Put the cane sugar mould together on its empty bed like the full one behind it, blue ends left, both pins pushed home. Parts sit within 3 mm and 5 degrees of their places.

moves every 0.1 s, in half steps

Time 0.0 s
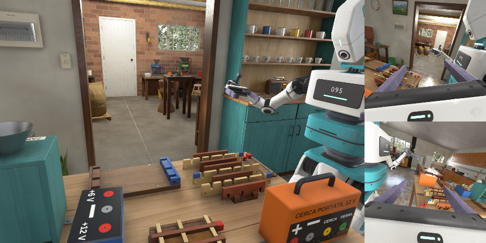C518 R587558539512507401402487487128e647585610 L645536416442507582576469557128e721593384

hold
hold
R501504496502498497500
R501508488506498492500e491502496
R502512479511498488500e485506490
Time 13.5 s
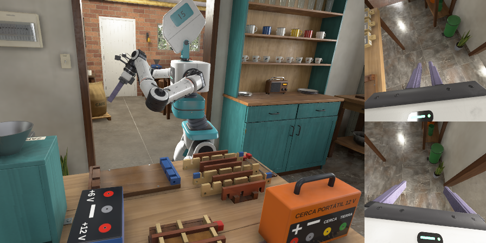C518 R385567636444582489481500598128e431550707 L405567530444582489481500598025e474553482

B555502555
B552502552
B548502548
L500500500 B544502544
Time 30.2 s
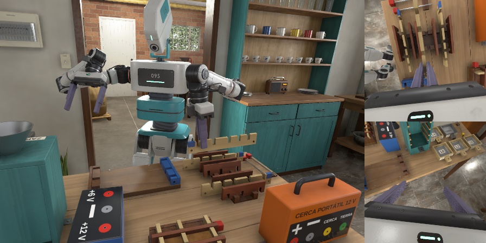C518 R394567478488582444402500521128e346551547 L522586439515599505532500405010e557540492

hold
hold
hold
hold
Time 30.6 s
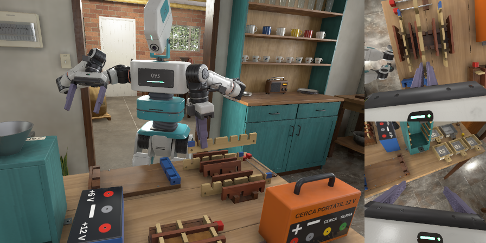C518 R394567478488582444402500521128e346551547 L522586439515599505532500405010e557541492

L498500499500506500500
L495500497500514500500e502492501
L492500494501524498500e498484499
Re500498500 L487500494499530497500e500478500
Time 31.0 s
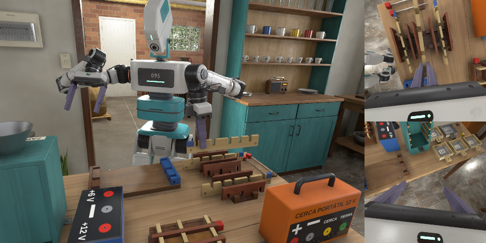C518 R394567477488582444402500521128e346550547 L521586438515599504521500402010e557539492

L484500494498534499500e500472500
L486500493500536500500e504470505
L486500493500536500500e501470503
L486500493500536500500e501480503
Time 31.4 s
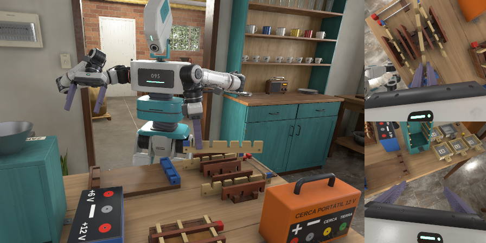C518 R394567478488582444402500521128e346551547 L517586437516599499494500400010e557533492

L486500493500536500500e499488502
L486502493500536500500e495500497
L484500492498538499500e495502497
L483500493498538499500e497500498
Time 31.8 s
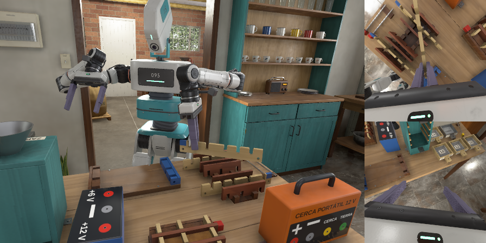C518 R394567477488582444402500521128e346550547 L514586435515599494466500406010e556531492

L484500494500536500500e499496502
L484500494500536500500e499496502
L484500492498536499500e495504497
L483498493498538499500e498502499
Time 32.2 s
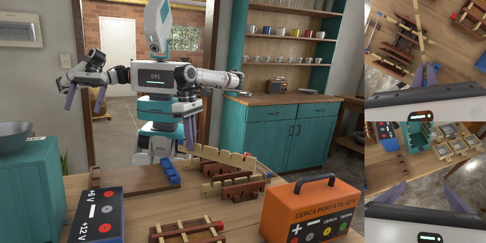C518 R394567477488582444402500521128e346551547 L510586434513599489440499420010e556531492

L484502494500538500500e500498500
L486502493500536500500e500498500
L484500492500536500500e495502497
L483502493498536499500e497504498
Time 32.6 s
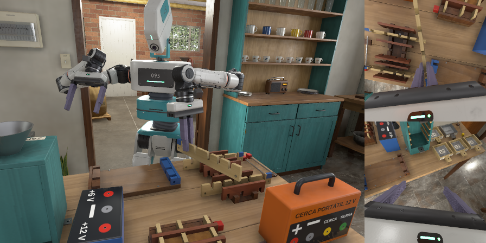C518 R394567478488582444402500521128e346550547 L507587432510599486420500441010e555531492

L483500493498536499500
L484500494498536499500
L484500494500538500500
L484500494500538500500
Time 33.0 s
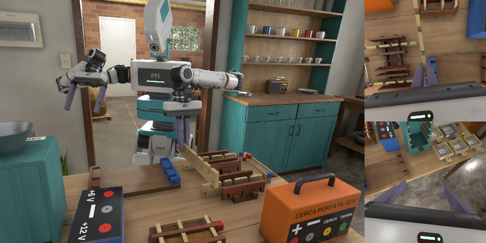C518 R394567478488582444402500521128e346550547 L503587431506598483406500466010e555532491

L483500493499536502500
L482500495499536502500
L484500494498536499500
L483502493498536499500
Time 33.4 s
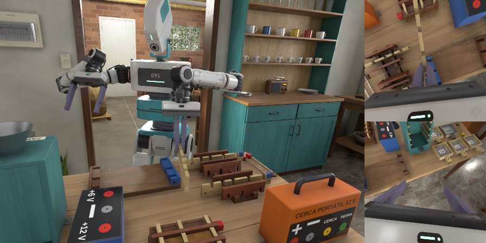C518 R394567478488582444402500521128e346550547 L499587430501598482400500494010e554532491

L483502493500536500500
L483500496499538502500
L483500496497538501500
L482500495498536499500
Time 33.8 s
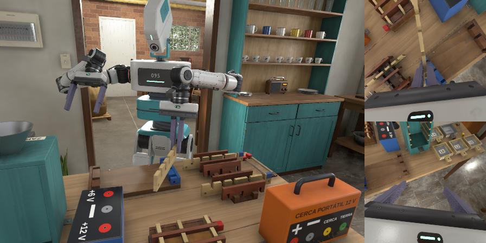C518 R394567478488582444402500521128e346550547 L496587428495598482403500523010e554533491

L482500495500536500500
L483500496499536502500
L484500494499538502500
L483500496500538500500
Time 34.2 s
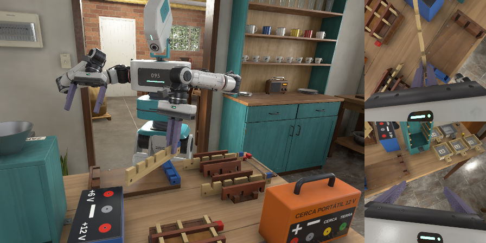C518 R394567478488582444402500521128e346550547 L492587427490598484414499550010e552534490

L482502495498536499500
L482502495497536501500
L483500496499536502500
L483500496499538502500
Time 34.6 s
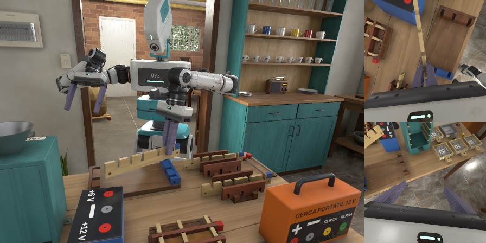C518 R394567478488582444402500521128e346550547 L488588426486598487431499573010e548534489

L483500496499538502500
L486502496498536499500
L485512497498536499500
L483528496499534502500
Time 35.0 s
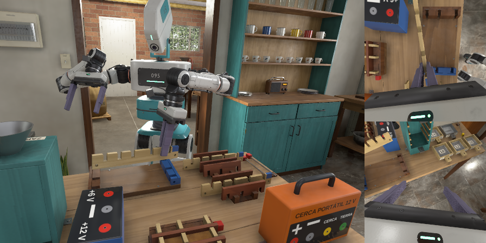C518 R394567478488582444402500521128e346550547 L484589426483598491455500589010e544535488

L488554497499524502500
L496574499500514500500
L500566500
L500544500
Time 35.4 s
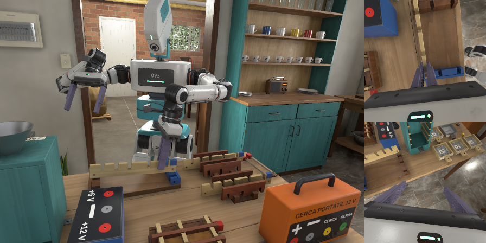C518 R394567477488582444402500521128e346550547 L483603425481598494467500594010e543542488

L500520500
hold
hold
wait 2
L500504500499500497500
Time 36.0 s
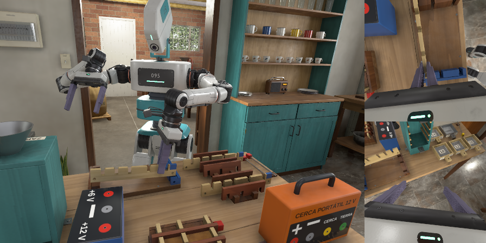C518 R394567478488582444402500521128e346550547 L483605425481598494467500594010e543543488

L501510498500500493500
L500514500
L500512500
L503508502500500500500
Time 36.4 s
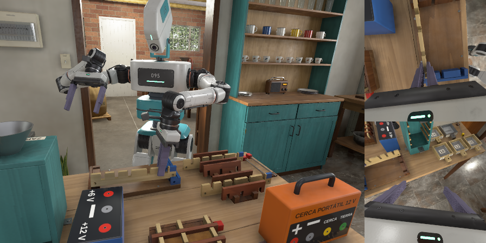C518 R394567478488582444402500521128e346550547 L483608425485599494467501594010e541543488

L506504502501500498500
L503504502502500497500
L502508501502500494500
L500512500
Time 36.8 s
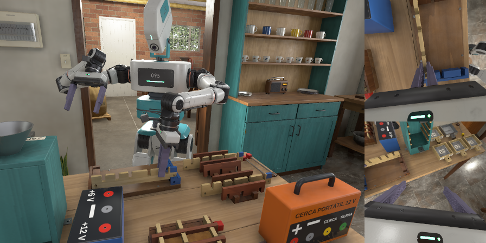C518 R394567478488582444402500521128e346550547 L483609426487599495467501594010e539544487

L499516497501500498500
L498518499501500498500
L500518500
L500512500
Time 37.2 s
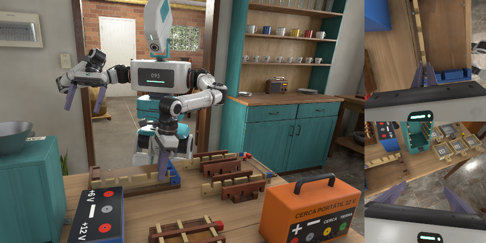C518 R394567477488582444402500521128e346550547 L483613425489599495467501594010e538545487

L500506500
hold
hold
L500504500500500500514
hold
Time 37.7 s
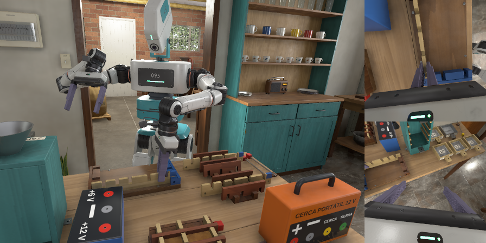C518 R394567478488582444402500521128e346550547 L483613425489599495467501594013e538545487

hold
hold
L500490500
L502472501
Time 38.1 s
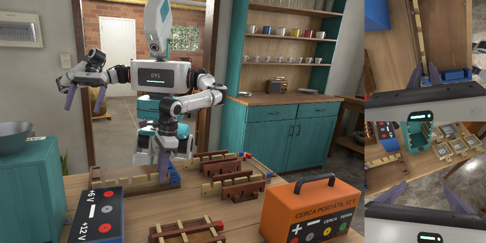C518 R394567478488582444402500521128e346550547 L483612425489599495467501594024e538545487

L507452500
L516434501499500502500
L538438501498500506500
L568462502497500512500
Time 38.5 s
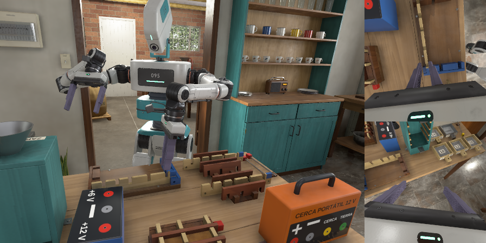C518 R393567478488582444402500521128e346550547 L490600426486599494467501594024e544540488

L589484500495500518500
L597494500494500520500
L597498500495500518500
L597500500495500518500
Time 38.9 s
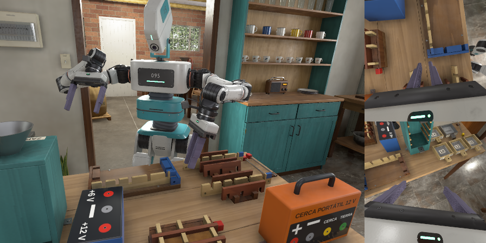C518 R394567478488582444402500521128e346550547 L511598425472595489467501594024e566542496

L595498499495500518500
L597498500495502518500
L597498500495502518500
L597498500495500518500
